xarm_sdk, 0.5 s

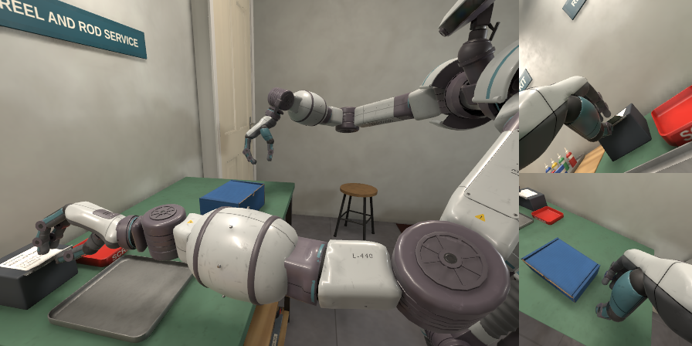R 754 -151 988, -21 23 -95, 98 6 -20, 46, tips 21 25 153, 30 91 155, 6 91 155. L 1043 483 918, 75 22 -63, -64 -1 -77, 11, tips 22 -42 153, 30 -74 155, 6 -73 154. Base. Camera 518 856 1211, 23 -94 -27, -97 -23 -1
right.set_servo_cartesian([754.2, -151.1, 987.9, -168.0, -13.4, 90.4])
right.set_gripper_position(325)
right.move_thumb(21.2, 25.0, 153.2)
right.move_index(30.1, 90.7, 154.8)
right.move_middle(5.6, 91.1, 154.7)
left.set_servo_cartesian([1042.8, 482.9, 918.3, -129.2, 7.8, -79.7])
left.set_gripper_position(81)
left.move_thumb(21.8, -41.6, 153.1)
left.move_index(29.7, -74.0, 154.5)
left.move_middle(5.7, -72.6, 154.4)
base.move(0.0, 0.0, 0.0)

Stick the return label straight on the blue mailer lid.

right.set_servo_cartesian([754.4, -151.1, 987.7, -168.0, -13.4, 90.4])
right.set_gripper_position(328)
right.move_middle(5.5, 91.9, 154.8)
left.set_servo_cartesian([1042.9, 482.9, 918.3, -129.2, 7.8, -79.7])
left.set_gripper_position(0)
left.move_thumb(21.4, -48.8, 153.1)
left.move_index(29.7, -64.8, 154.6)
left.move_middle(5.7, -65.0, 154.4)
